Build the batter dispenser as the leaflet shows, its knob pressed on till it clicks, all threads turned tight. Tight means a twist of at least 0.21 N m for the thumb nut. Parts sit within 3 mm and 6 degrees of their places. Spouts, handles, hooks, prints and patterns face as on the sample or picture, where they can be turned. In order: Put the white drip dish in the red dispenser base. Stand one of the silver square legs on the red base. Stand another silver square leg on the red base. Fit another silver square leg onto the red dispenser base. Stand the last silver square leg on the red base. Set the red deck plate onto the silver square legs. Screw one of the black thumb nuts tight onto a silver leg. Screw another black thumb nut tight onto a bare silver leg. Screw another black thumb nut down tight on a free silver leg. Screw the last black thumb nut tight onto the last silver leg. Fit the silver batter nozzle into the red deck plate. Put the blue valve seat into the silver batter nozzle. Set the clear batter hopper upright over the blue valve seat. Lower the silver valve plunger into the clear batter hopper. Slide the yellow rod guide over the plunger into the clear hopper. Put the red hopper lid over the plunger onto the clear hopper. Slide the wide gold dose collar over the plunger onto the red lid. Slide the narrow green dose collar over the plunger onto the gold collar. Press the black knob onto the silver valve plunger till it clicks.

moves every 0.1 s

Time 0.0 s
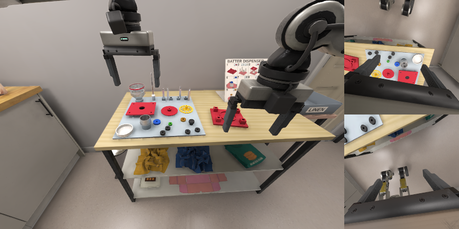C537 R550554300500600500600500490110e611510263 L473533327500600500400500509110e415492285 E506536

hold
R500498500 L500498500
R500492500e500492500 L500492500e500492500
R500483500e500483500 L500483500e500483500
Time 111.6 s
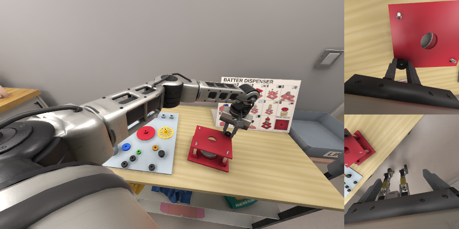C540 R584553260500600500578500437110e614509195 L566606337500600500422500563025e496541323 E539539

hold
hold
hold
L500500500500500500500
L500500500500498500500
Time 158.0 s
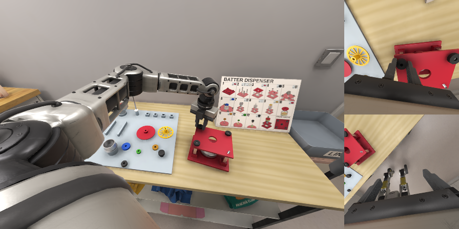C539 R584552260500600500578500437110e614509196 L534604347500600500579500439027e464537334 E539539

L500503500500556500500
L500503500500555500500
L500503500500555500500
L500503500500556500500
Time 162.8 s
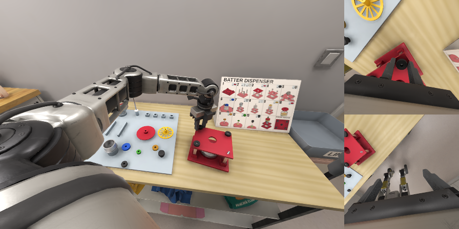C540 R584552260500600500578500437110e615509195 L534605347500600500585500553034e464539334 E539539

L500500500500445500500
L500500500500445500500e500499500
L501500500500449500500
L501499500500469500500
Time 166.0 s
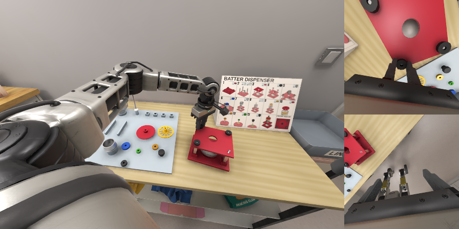C540 R584551260500600500578500437110e614508195 L534603347500600500412500452026e465535334 E539539

L500500500500555500500
L500500500500555500500
L500500500500555500500
L500500500500555500500
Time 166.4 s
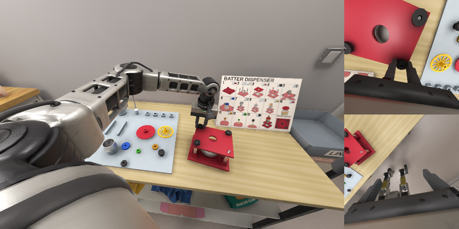C540 R584551260500600500578500437110e614508195 L534604347500600500405499533026e464536334 E539539

L500500500500555500500
L500500500500555500500
L500500500500551500500e500496500
L500500500500532500500
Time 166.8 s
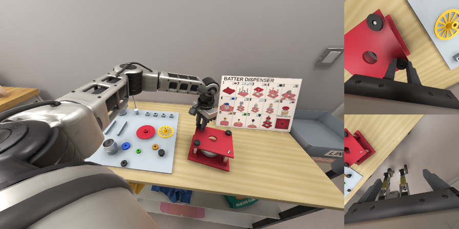C540 R584551260500600500578500437110e614508195 L534604347500600501459499591026e464536334 E539539

hold
hold
hold
L500500500499500500510
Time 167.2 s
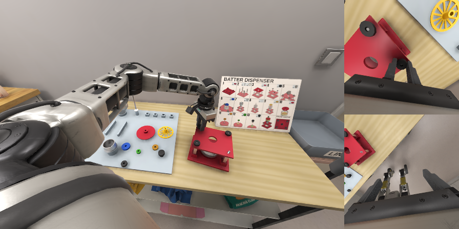C540 R584552260500600500578500437110e614508195 L534604347500600501468499595026e464536334 E539539

L500500500499500500508
L500500500500500500500
hold
L500500500500496500500
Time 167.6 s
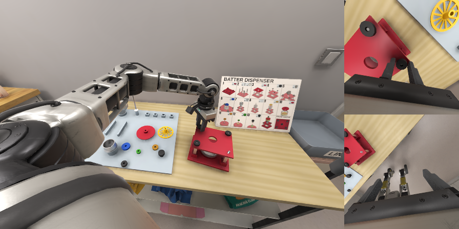C540 R584552260500600500578500437110e614508195 L534604347500600500467500594034e464536334 E539539

L500500500500477500500
L500500500500456500500
L500500500500447500500
L500500500500446500500
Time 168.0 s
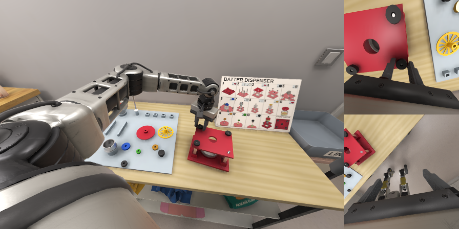C540 R584552260500600500578500437110e614508195 L534604347500600500423500564034e464537334 E539539

L500500500500445500500
L500500500500445500500
L500500500500445500500
L500500500500445500500
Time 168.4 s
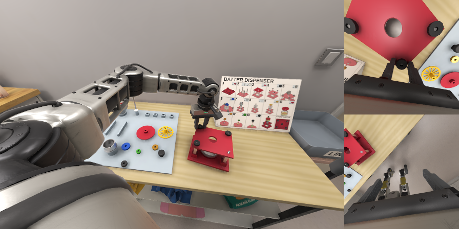C540 R584552260500600500578500437110e614508195 L534604347499600500403499475034e464537334 E539539

L500500500500445500500e499497500
L500500500500446500500
L500499500500446500500
L500500500500445500500
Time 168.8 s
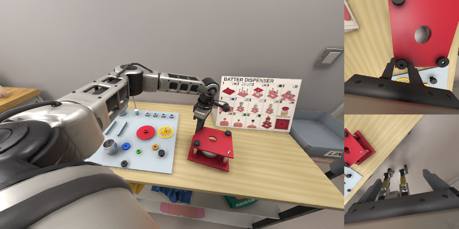C540 R584551260500600500578500437110e614508195 L534604347500600499453499412034e465537334 E539539

L500500500500445500500
L500500500500445500500
L500500500501445500500
L500500500501445500500
